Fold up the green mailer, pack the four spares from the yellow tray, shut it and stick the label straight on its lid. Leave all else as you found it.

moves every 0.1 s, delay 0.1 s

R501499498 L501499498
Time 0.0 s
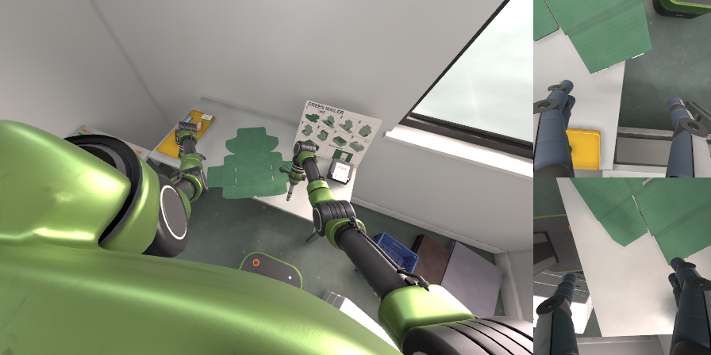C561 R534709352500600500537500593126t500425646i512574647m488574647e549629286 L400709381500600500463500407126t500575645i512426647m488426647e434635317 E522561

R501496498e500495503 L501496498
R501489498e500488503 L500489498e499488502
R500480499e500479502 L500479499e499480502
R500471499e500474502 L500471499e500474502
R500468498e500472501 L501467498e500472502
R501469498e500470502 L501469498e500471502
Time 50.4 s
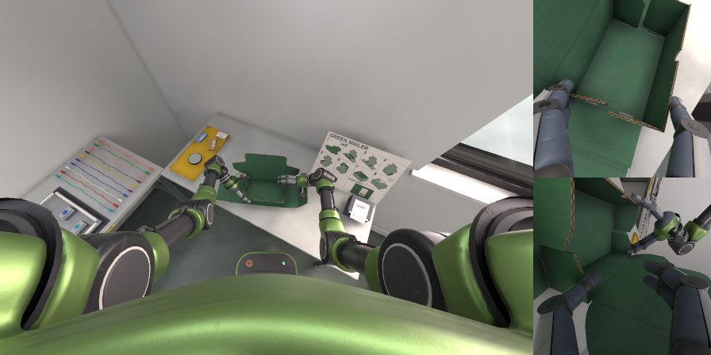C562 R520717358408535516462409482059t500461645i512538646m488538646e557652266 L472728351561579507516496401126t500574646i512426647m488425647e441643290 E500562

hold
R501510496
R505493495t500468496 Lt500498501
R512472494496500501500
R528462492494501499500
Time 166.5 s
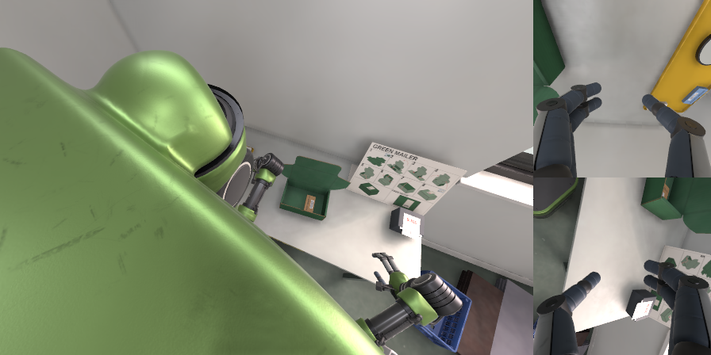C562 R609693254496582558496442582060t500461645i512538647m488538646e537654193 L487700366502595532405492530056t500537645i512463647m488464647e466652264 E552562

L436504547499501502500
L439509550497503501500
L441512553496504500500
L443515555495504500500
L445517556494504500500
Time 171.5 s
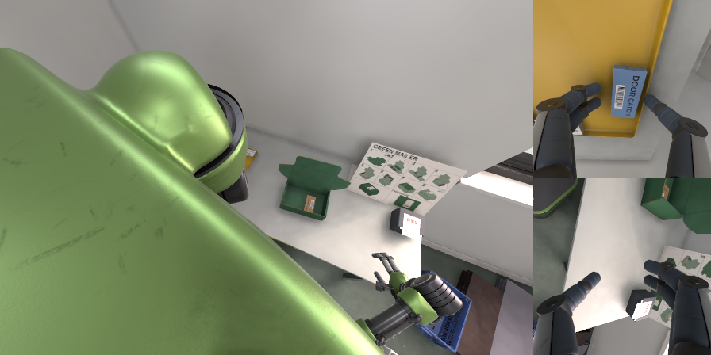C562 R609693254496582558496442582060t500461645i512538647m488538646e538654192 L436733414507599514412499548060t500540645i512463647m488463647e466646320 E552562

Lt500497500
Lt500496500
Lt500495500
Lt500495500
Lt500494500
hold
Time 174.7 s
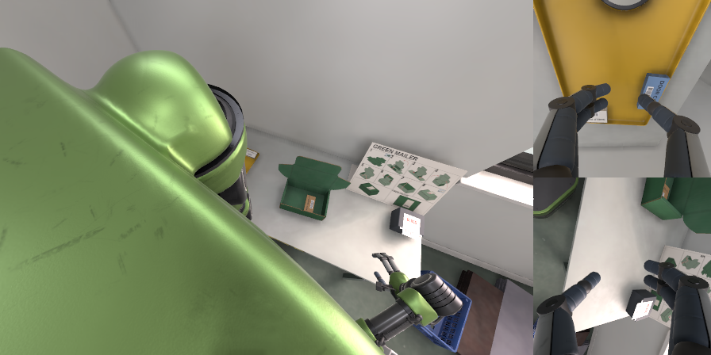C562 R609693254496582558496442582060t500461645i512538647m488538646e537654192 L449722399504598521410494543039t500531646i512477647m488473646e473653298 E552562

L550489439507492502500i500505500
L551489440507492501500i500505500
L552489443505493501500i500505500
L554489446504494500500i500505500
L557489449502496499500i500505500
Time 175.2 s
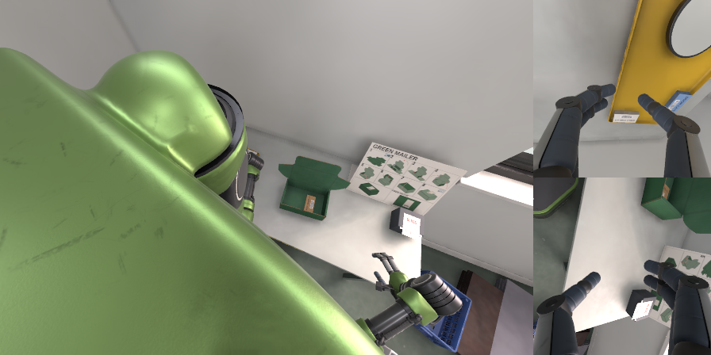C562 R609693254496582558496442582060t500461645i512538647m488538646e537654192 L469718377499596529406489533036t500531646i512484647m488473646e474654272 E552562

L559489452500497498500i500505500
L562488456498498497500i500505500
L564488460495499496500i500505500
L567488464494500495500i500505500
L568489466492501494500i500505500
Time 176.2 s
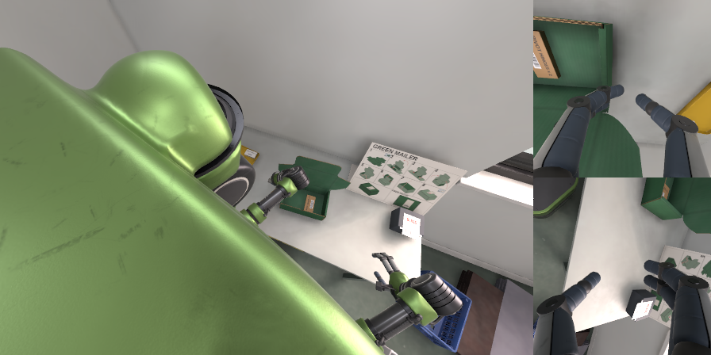C562 R609693254496582558496442582060t500461645i512538647m488538646e537654192 L519709347507598520405500531026t500527645i512495647m488475646e465653274 E552562

L568498472498506493500t500495500m500504500
L551501479500505494500t500495500m500504500
L530501487t500495500m500504500
Lt500495500m500504500
Lt500495500m500504500
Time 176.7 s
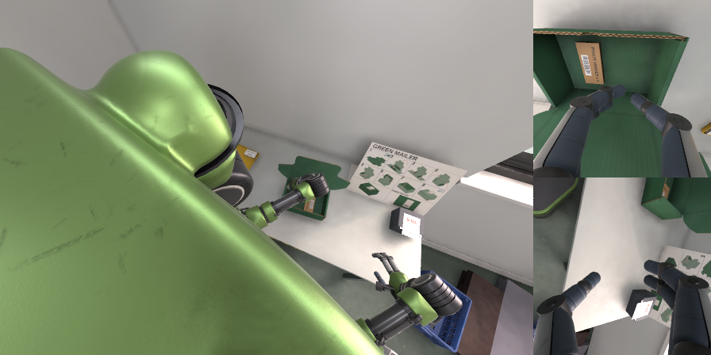C562 R608693254496582558496442582060t500461645i512538647m488538646e537654192 L540709338515597518407507536015t500520645i512496647m488480646e471654281 E552562

Lt500495500m500504500
Lt500495500m500504500
Lt500495500m500504500
Lt500495500m500504500
Lt500495500m500504500
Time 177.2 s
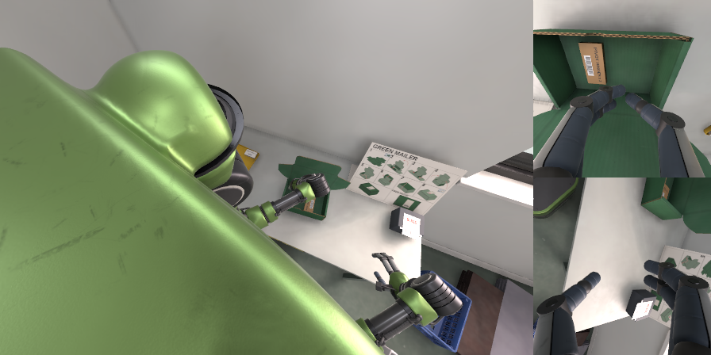C562 R608693254496582558496442582060t500461645i512538647m488538646e537654192 L541709338516597518407508537005t500513645i512496647m488486646e472654281 E552562

L497500500t500503500i500490500m500500501
L480499508502494499500t500512500i500482500m500491500
L459499518504488498500t500521500i500479500m500482500
L441499526505482497500t500526500i500476500m500477500
L432498530506479497500t500528500i500473500m500473500
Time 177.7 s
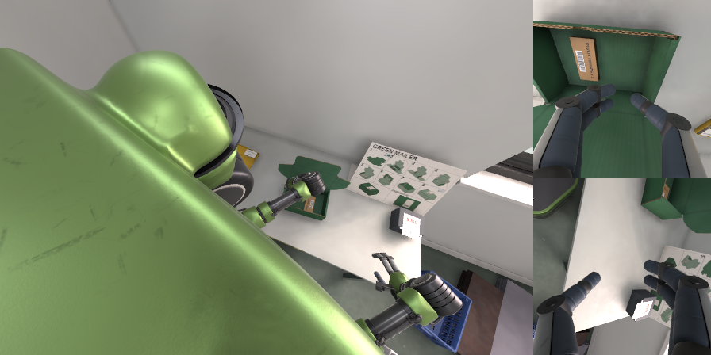C562 R608693254496582558496442582060t500461645i512538647m488538646e537654192 L534709341515597520405509531029t500524646i512479647m488477647e469654280 E552562

L429498531507478497500t500528500i500468500m500471500
L429498531507478498500t500523500i500473500m500475500
L429498531507478498500m500484499
L429498531507478498500i500492499
L429498532507478497500
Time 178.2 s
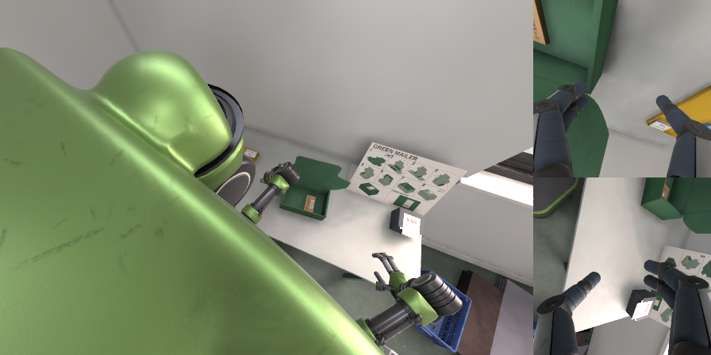C562 R609693254496582558496442582060t500461645i512538647m488538646e537654193 L507708354512594532401512503098t500559646i512443647m488443647e463653270 E552562

L429498533507478498500m500499500
L430498535506477498500
L432498538504477499500
L435498542502476499500
L437498546499476499500
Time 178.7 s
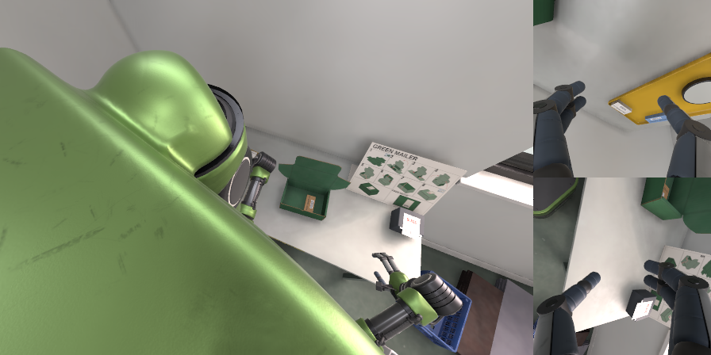C562 R609693254496582558496442582060t500461645i512538647m488538646e537654193 L481707367504591541405516475101t500560646i512442647m488441647e469652265 E552562

L441497552496475499500
L444496556493475499500
L448495559490475499500
L451495559489475499500
L453495560488476499500
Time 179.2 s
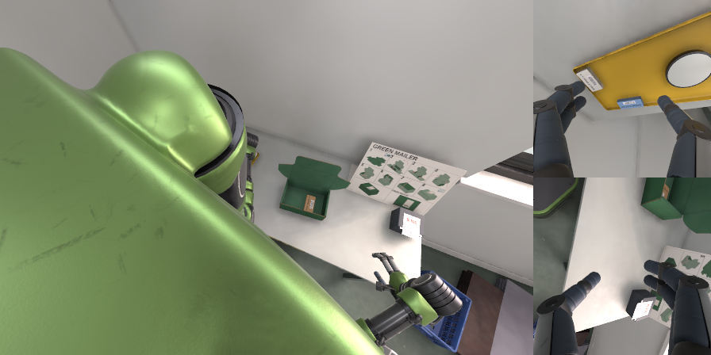C562 R609693254496582558496442582060t500461645i512538647m488538646e537654192 L458707388494594534418514444101t500560646i512442647m488441647e475654288 E552562

L455495560488476499500
L456494559488476499500
L458494556488477499500
L467494542490483499500
L480495524494490500500
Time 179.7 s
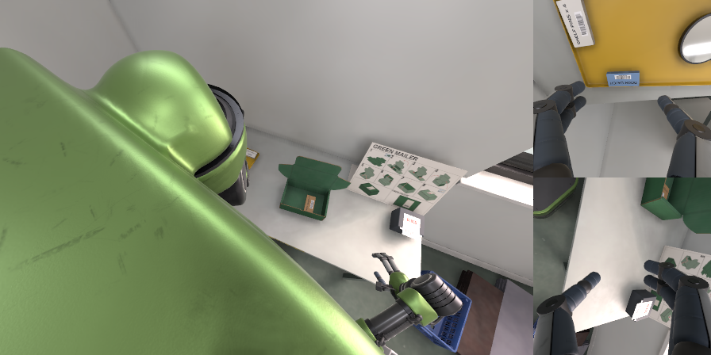C562 R609693254496582558496442582060t500461645i512538647m488538646e537654192 L441706410487598515440505420101t500560646i512442647m488441647e470643327 E552562

hold
hold
hold
hold
hold
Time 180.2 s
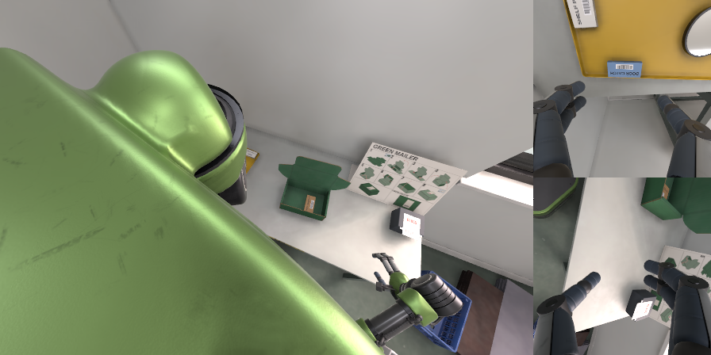C562 R609693254496582558496442582060t500461645i512538647m488538646e537654192 L438705414487599510445501416101t500560646i512442647m488441647e467635339 E552562

hold
R500501499 L500501499
R500507499e501507500 L500506498e500507500
R500516498e500516500 L500515498e500516500
R500525498e500524500 L500524498e500524501
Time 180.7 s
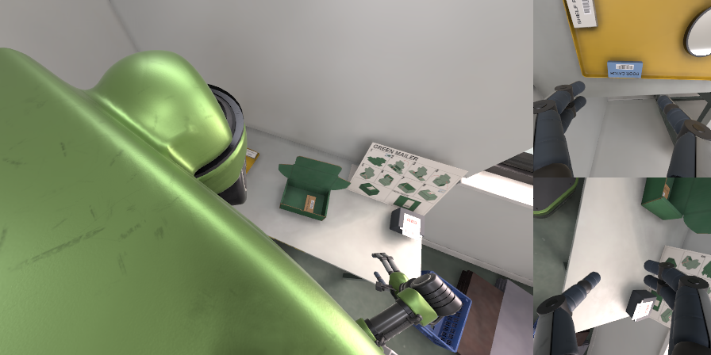C562 R609694254496582557496442582060t500461645i512538647m488538646e537654192 L438705414487599510445501416101t500560646i512442647m488441647e467635339 E552562

R500532498e500528500 L500531499e500527502
R500533499e500529500 L500533499e500527502
R499531499e500529500 L500531499e500528501
R499526499e501529500 L500525499e500529500
R499517499e501524501 L500516499e500525499
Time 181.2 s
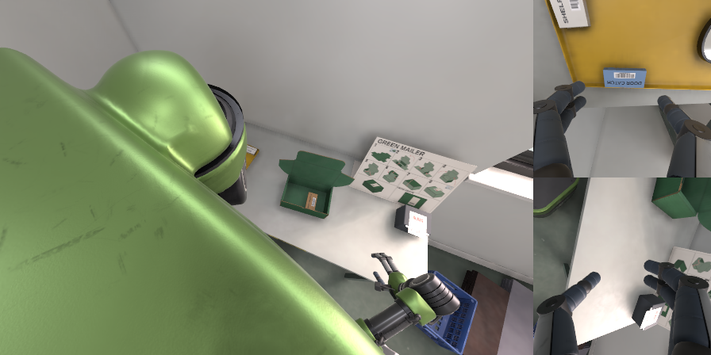C562 R609695254496582557496442582060t500461645i512538647m488538646e537653192 L438707414487599510445501416101t500560646i512442647m488441647e467634339 E552562

R500509498
hold
hold
hold
R500500499 L500516498499495499500
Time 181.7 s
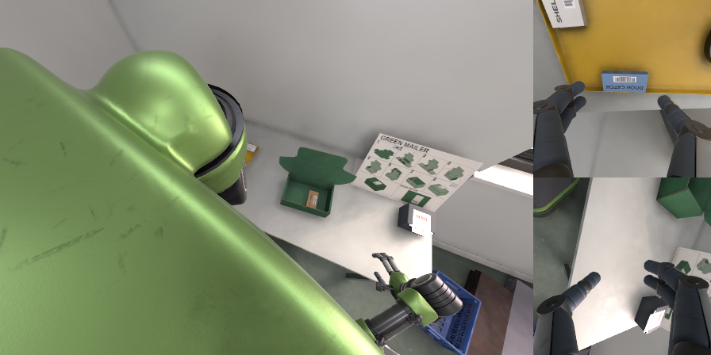C562 R609693253496582558496442582060t500461645i512538647m488538646e537654192 L438705414487599510445501416101t500560646i512442647m488441647e467635339 E552562

L501531498498492499500
L502539498498492499500
L502536498
L501524498500497500500
hold
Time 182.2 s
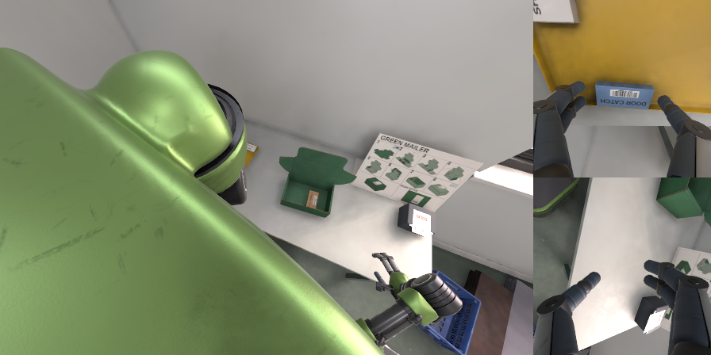C562 R609693253496582557496442582060t500461645i512538647m488538646e537654192 L438716414487599507452500412101t500560646i512442647m488441647e466630345 E552562

hold
hold
hold
hold
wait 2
Lt500497499i500506500m500505500
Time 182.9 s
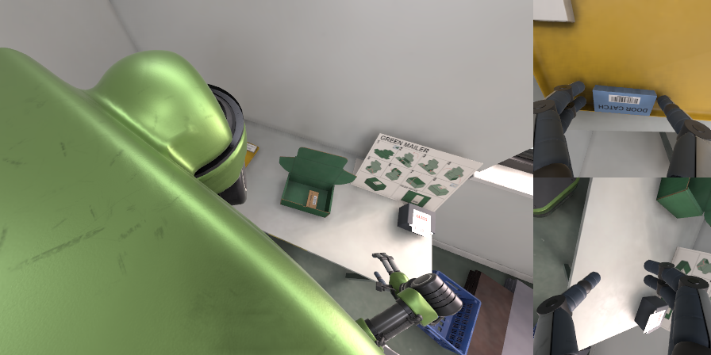C562 R609693254496582558496442582060t500461645i512538647m488538646e537654192 L438718414487599508453500412101t500560646i512441646m488441647e466628347 E552562

L499499499
Lt500496500m500505500
Lt500495500i500506500m500505500
Lt500494500i500506500m500505500
Li500507501m500505500
Lt500495500i500507501m500505500
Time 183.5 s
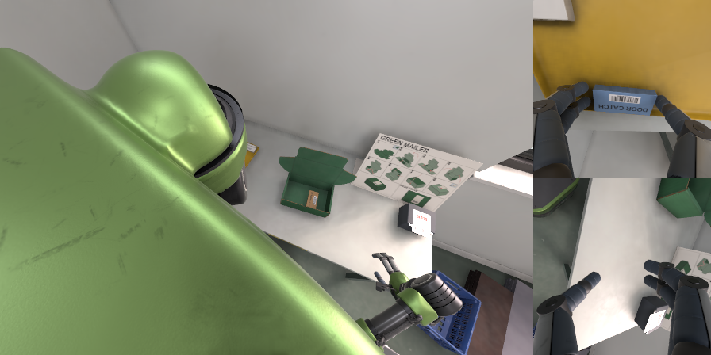C562 R609693254496582558496442582060t500461645i512538647m488538646e537654192 L438718414487599508453500412089t500554645i512447646m488448647e466628347 E552562

Lt500494500i500507501m500505500
Lt500499500m500501500
hold
Lt500497500i500502500m500503500
L500497498t500492500i500505500m500505500
L500484498500501500500t500488500i500507500m500508500
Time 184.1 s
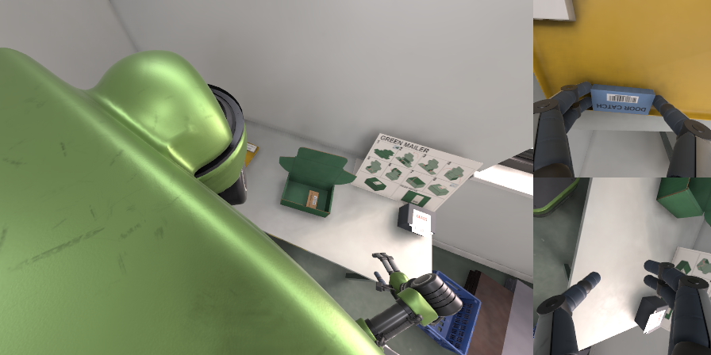C562 R609693254496582558496442582060t500461645i512538647m488538646e537654192 L438718414487599508453501412082t500550645i512451646m488451647e466628347 E552562

L500469498501502500500i500508500
L500455499505505501500i500509500m500510500
L499448499509508501500
L498446499513511501500
L497448499515513501500
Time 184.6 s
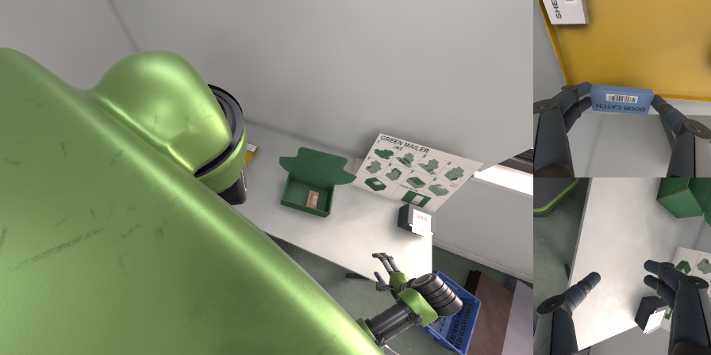C562 R609693253496582557496442582060t500461645i512538647m488538646e537654192 L438705414487598514448505415080t500548645i512451646m488451647e467635339 E552562

L498462498512510501500
L498477498
hold
hold
L500499499
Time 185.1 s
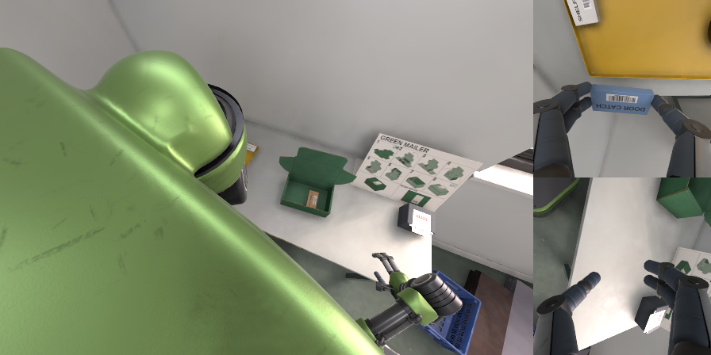C562 R609693254496582558496442582060t500461645i512538647m488538646e537654192 L437694415488596527439514422080t500548645i512451646m488451647e468642329 E552562

hold
hold
hold
L500498498
hold
L500498498
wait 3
R500495499e500495500 L500494498e500495500
R500487499e500487500 L500486498e500487500
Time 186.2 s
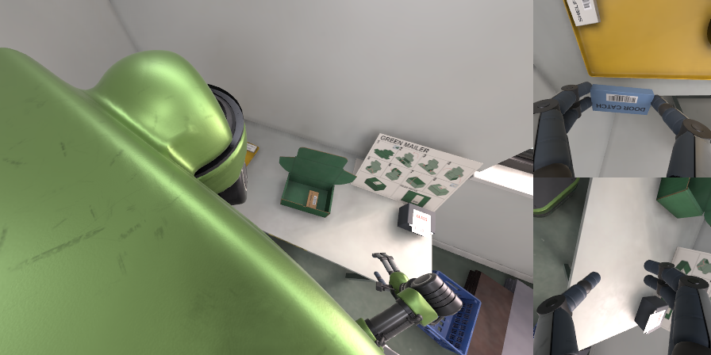C562 R609693254496582558496442582060t500461645i512538647m488538646e537654192 L438694415488596527439514422080t500548645i512451646m488451647e468642328 E552562

R500477499e501479500 L500476498e500478500
R500469498e501473501 L500468499e500473501
R500466498e501471501 L500466499e500471501
R500467498e501471501 L500466499e500470501
R500469499e501471500 L500468498e500471500
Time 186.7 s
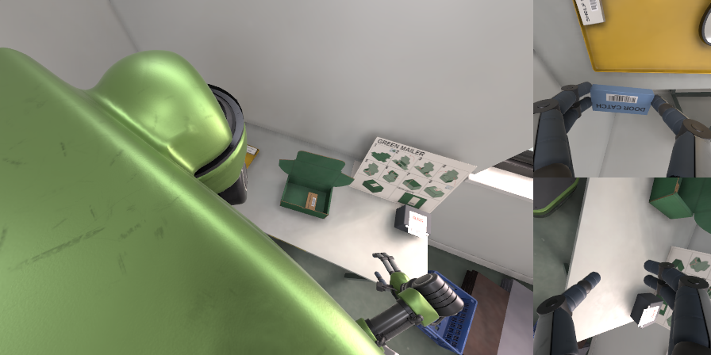C562 R609692254496582558496442582060t500461645i512538647m488538646e538654192 L438692415488596527439514422080t500548645i512451646m488451647e468642328 E552562

R499472499e500471500 L500471498e500471500
R499479499e499473499 L500478498e500473500
hold
hold
hold
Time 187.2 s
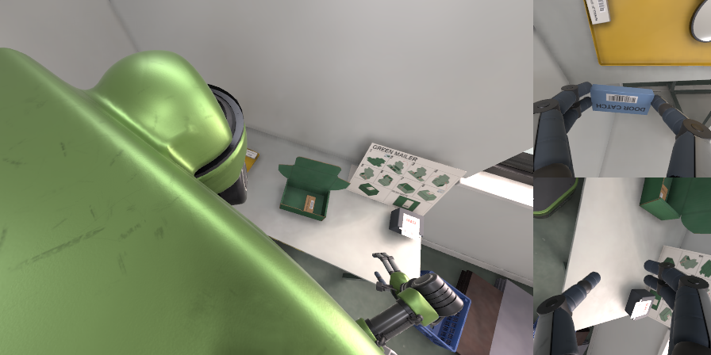C562 R609693254496582557496442582060t500461645i512538647m488538646e537654192 L438693414488596527439514422080t500548645i512451646m488451647e468642328 E552562

hold
L515501482500507501500
L529505465500513502500
L542509450499518502500
L547509444499520503500
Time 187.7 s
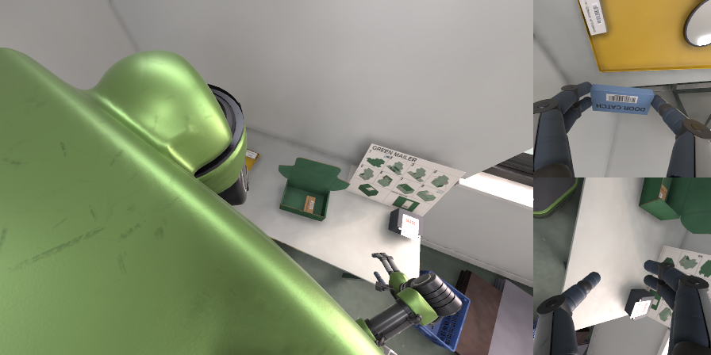C562 R609693253496582557496442582060t500461645i512538647m488538646e538654191 L443695409489596527433513427080t500548645i512451646m488451647e470645323 E552562

L549509442499521503500
L549510442499522503500
R500499499 L548510443499522502500
L548510443498522502500
L548510443498521502500
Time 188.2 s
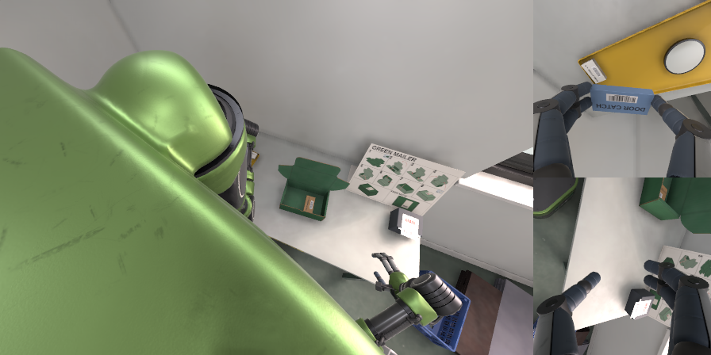C562 R608693254496582557496442582060t500461645i512538647m488538646e537654192 L462699388493596529415510448080t500548645i512451646m488451647e476653298 E552562

L548510443498521502500
L548511443499521502500
L548510443499522502500
L549510445499522501500
L551509447498521501500
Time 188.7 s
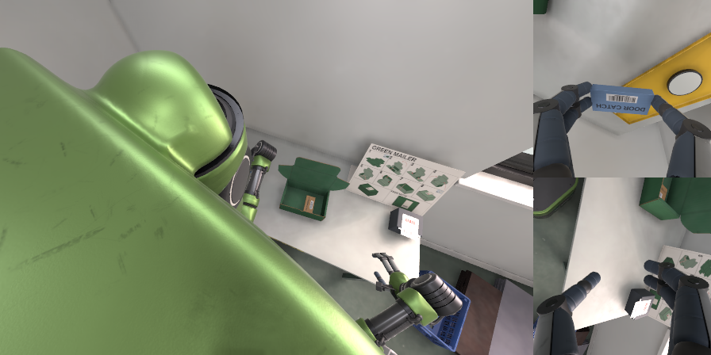C562 R609693254496582558496442582060t500461645i512538647m488538646e537654192 L481703366498596528403505475080t500548645i512451646m488451647e473654275 E552562

L554509450498520500500
L556509453498520499500
L559508457497520497500
L562507461497519496500
L565506465496518495500
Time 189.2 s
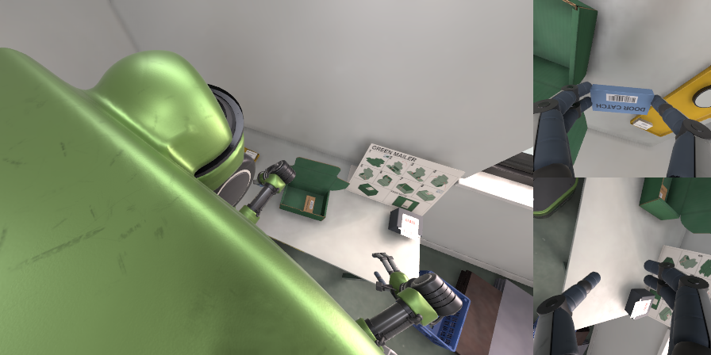C562 R609693254496582558496442582060t500461645i512538647m488538646e537654193 L503707348505597525400505502080t500548645i512451646m488451647e463652267 E552562

L567505468496518495500
L569504470496517494500
L570503472496517494500
L570503473496517494500
L570504473497516494500
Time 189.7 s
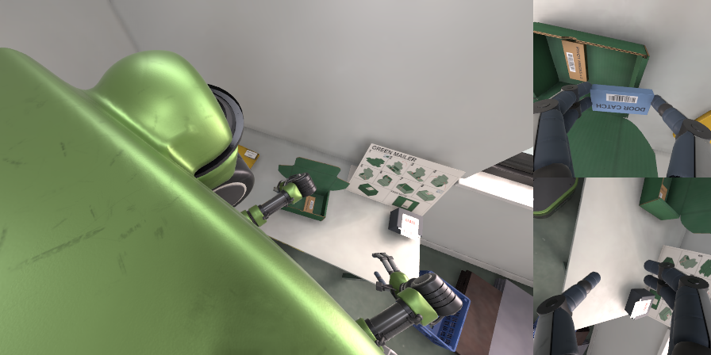C562 R609693254496582558496442582060t500461645i512538647m488538646e537654192 L529709336516597519404511524080t500548645i512451646m488452647e463653275 E552562

L570505474499514495500
L567506475501511497500
L550504482
L529502489
hold
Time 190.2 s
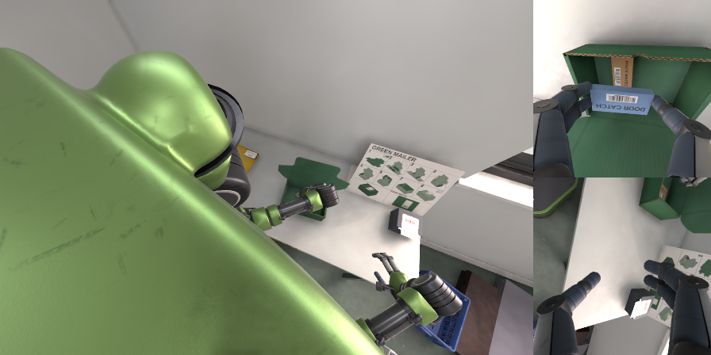C562 R608693254496582558496442582060t500461645i512538647m488538646e537654192 L554711327523596516409515539080t500548645i512451646m488452647e475654283 E552562

hold
L499499499
hold
hold
hold
L499500500
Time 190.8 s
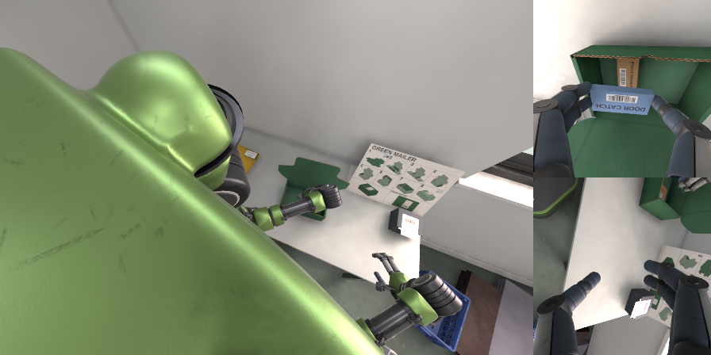C562 R609693254496582558496442582060t500461645i512538647m488538646e537654192 L556711326523596515410516540080t500548645i512451646m488452647e477654284 E552562

L499500501
hold
hold
hold
L500518499500498505500
L501537498500495510500
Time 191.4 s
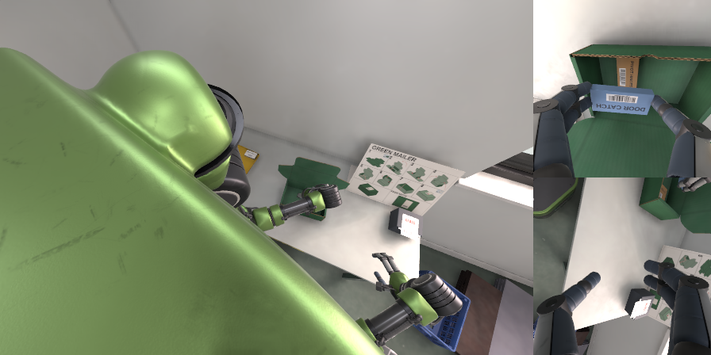C562 R608693254496582558496442582060t500461645i512538647m488538646e537654192 L556711327523596515410516540080t500548645i512451646m488452647e477654284 E552562

L501552498499493514500
L501556499499492515500
L500548499499493511500
L499537499
L498522499
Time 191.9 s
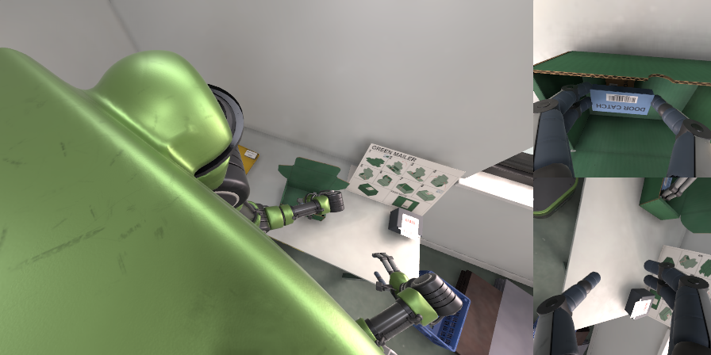C562 R608693254496582558496442582060t500461645i512538647m488538646e537654192 L556729326507599516405502532080t500548645i512451646m488452647e488653287 E552562

hold
hold
hold
hold
hold
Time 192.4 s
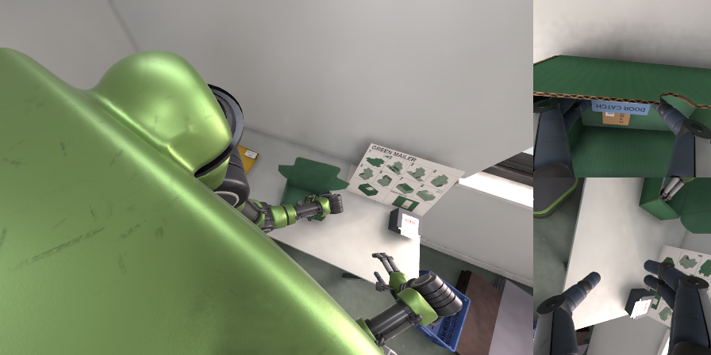C562 R609693254496582558496442582060t500461645i512538647m488538646e537654193 L556734327505599515405500530080t500548645i512452646m488452646e491653288 E552562

Lt500495500i500504500m500504500
L499500500t500499500i500500501m500500501
Lt500501500i500498500m500498500
L499499500t500503500i500497500m500497500
Lt500504500i500497500m500497500
L499497500t500506500i500496500m500496500
L499490499t500504500i500497500m500497500
L499483499
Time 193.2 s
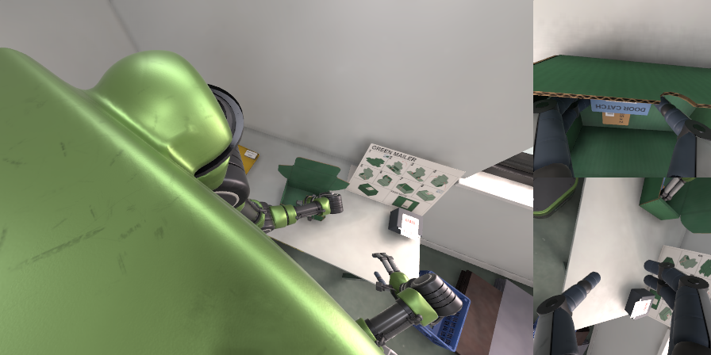C562 R608693254496582558496442582060t500461645i512538647m488538646e537654192 L556734326505599515405500530090t500554645i512447647m488447647e491653288 E552562

L499483499
hold
hold
hold
hold
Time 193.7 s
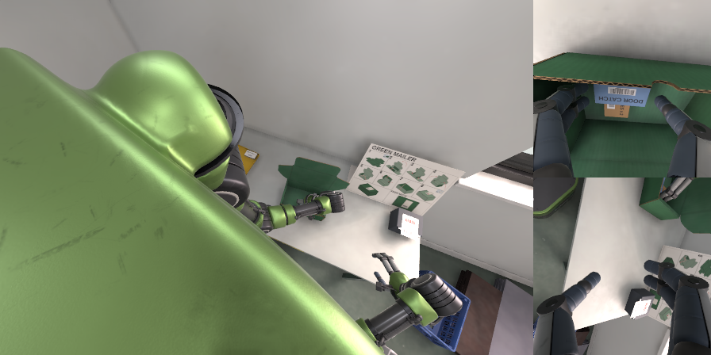C562 R608693254496582558496442582060t500461645i512538647m488538646e537654192 L556729326505599515405500530092t500555645i512446647m488446647e490653288 E552562

L499478500500505494500t500495500i500504500m500504500
L496457501501509489500t500496500i500502500m500502500
L481448508503510488500t500492500i500505500m500505500
L464453515505507492500t500498500i500501500m500501500
L448466523506503498500t500495500i500504500m500504500
L439477528506499503500t500501500i500501500m500501500
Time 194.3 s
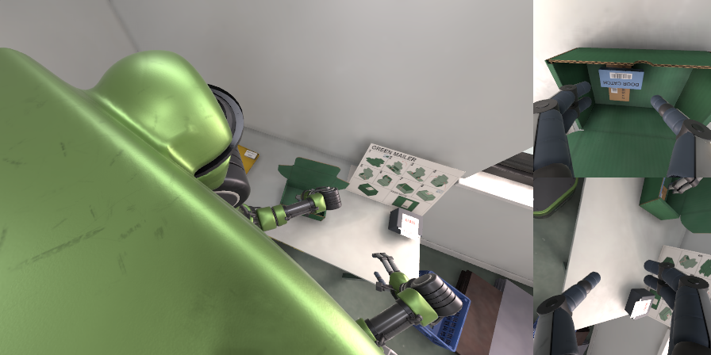C562 R608693254496582558496442582060t500461645i512538647m488538646e537654192 L552716328516597517408509539082t500549645i512450647m488450647e478654284 E552562

L434484531506497506500
L433487532506496507500
L432487531507496507500
L431488531507496507500
L431489533506496507500
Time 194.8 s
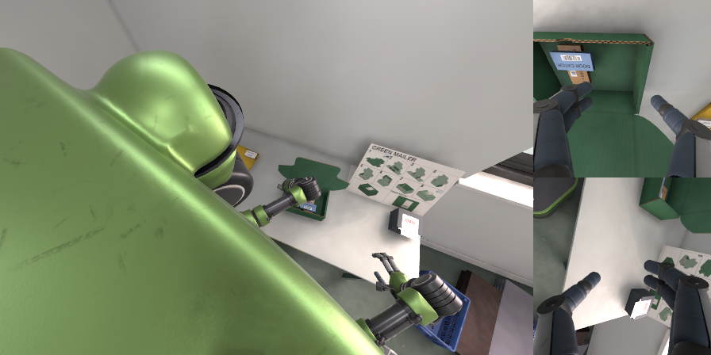C562 R609693254496582558496442582060t500461645i512538647m488538646e537654192 L528709340510597524407501537082t500549645i512451647m488451647e464653276 E552562

L432492535505497507500
L434496539503498506500
L436501542501499506500
L439506546499501505500
L442511549497503505500
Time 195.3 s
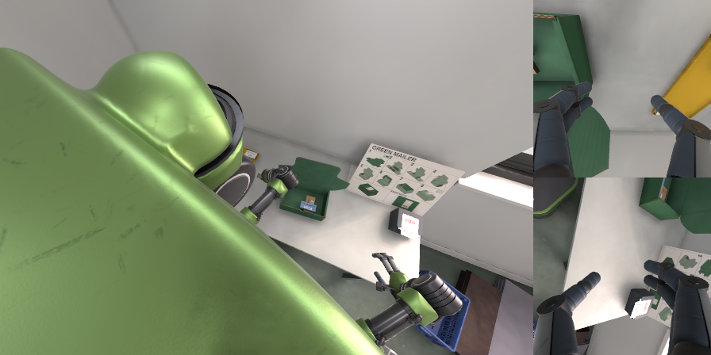C562 R609693254496582558496442582060t500461645i512538647m488538646e537654193 L502706354502596529406492534082t500550645i512451647m488451647e461652267 E552562

L446516553495504504500
L449520556494505503500
L452524558492506502500
L455526559491506502500
L457529559491506501500
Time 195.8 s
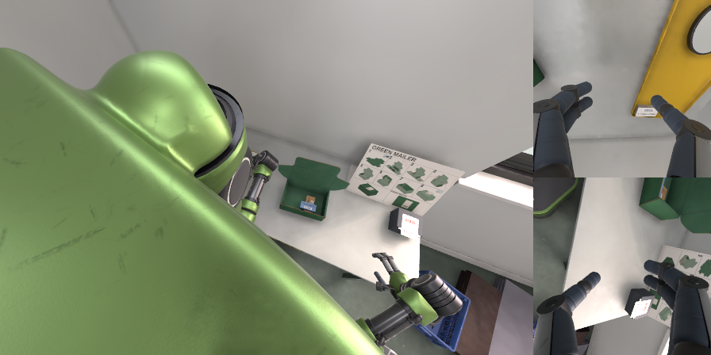C562 R609693254496582558496442582060t500461645i512538647m488538646e537654193 L481713374499598521408491539082t500550645i512451647m488451647e472654273 E552562

L460533556491506501500
L468545544494505501500
L476554531496504500500
L482549519498501500500
L485536514500499500500
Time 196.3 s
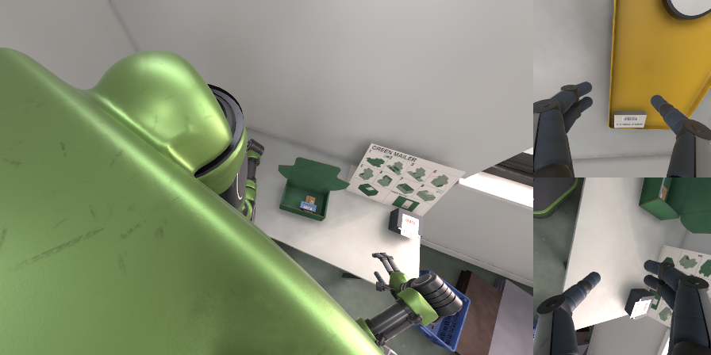C562 R609693254496582558496442582060t500461645i512538647m488538646e537654192 L467728393499599510412494547082t500550645i512451647m488451647e476654294 E552562

L483520513501496500500
L481509514501495500500
L479503515500494500500i500501500m500501500
L479498515500493500500
L486487511
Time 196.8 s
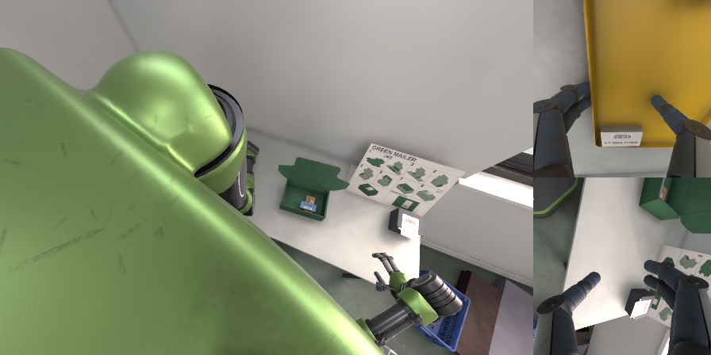C562 R609693254496582558496442582060t500461645i512538647m488538646e537654192 L460737399499599510410495543082t500550645i512450646m488450647e476652305 E552562

L494475510
L502471517501498499500
L507472529502497497500
L509477540503496496500
L510480547503496496500
